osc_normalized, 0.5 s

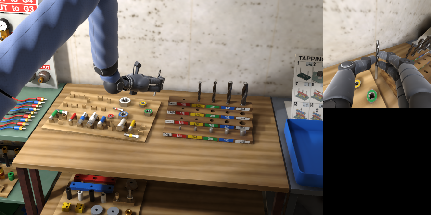R 322 -1095 164, 15 -93 -33, -99 -16 0, 3, tips 0 -14 176, 15 12 178, -15 13 177. Base. Camera -827 -118 967, 64 -56 -53, -66 -76 1

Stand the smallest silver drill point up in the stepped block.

[-0.472, -0.412, -0.009, -0.452, -0.042, -0.198, 1.00, 0.000, 0.000, 0.000, 0.000, 0.000, 0.000, 0.000, 0.000, 0.000, 0.000, 0.000, 0.000]
